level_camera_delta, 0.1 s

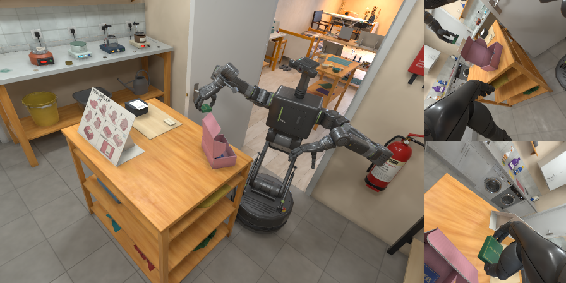R 33 626 1113, -8 97 23, -88 4 -47, 49, tips 15 14 124, 23 78 125, 6 78 125, -10 42 56, -22 42 51. L 553 785 924, -13 97 -22, 90 2 -44, 96, tips 15 12 123, 21 -105 124, 4 -106 125, -12 -107 122, -28 -103 103. Base. Camera 1807, 7 60 79, 99 -11 0

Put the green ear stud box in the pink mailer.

R553499479501498500485t500523496i499488498m500489497r500501500l500500500 L500500500500500500499t500500500i500500500m500500500r500500500l500499500 B500500500
